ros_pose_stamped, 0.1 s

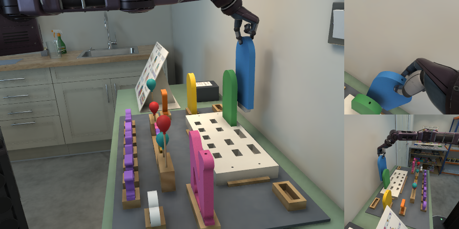R 670 -385 337, 13 13 -98, 90 -43 6, 8, tips 13 25 104, 13 52 105, 6 38 53, -9 36 47, -18 35 43. Base. Camera -62 -1059 463, 51 79 -36, 83 -56 -6
pose: {position: {x: 0.6699, y: -0.3851, z: 0.3369}, orientation: {x: -0.841, y: -0.534, z: -0.089, w: 0.021}}
gripper: {position: 0.0077}
thumb: {thumb_x: 0.0127, thumb_y: 0.0248, thumb_z: 0.1043}
index: {index_x: 0.0129, index_y: 0.0522, index_z: 0.1052}
middle: {middle_x: 0.0058, middle_y: 0.0380, middle_z: 0.0527}
ring: {ring_x: -0.0089, ring_y: 0.0358, ring_z: 0.0467}
little: {little_x: -0.0184, little_y: 0.0351, little_z: 0.0429}
base: {forward: 0.0000, left: 0.0000, turn_left: 0.000}

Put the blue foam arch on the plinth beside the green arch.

pose: {position: {x: 0.6414, y: -0.4343, z: 0.3235}, orientation: {x: -0.841, y: -0.533, z: -0.088, w: 0.023}}
gripper: {position: 0.0000}
thumb: {thumb_x: 0.0138, thumb_y: 0.0370, thumb_z: 0.1004}
index: {index_x: 0.0149, index_y: 0.0407, index_z: 0.1013}
middle: {middle_x: 0.0058, middle_y: 0.0375, middle_z: 0.0534}
ring: {ring_x: -0.0086, ring_y: 0.0356, ring_z: 0.0468}
little: {little_x: -0.0179, little_y: 0.0346, little_z: 0.0434}
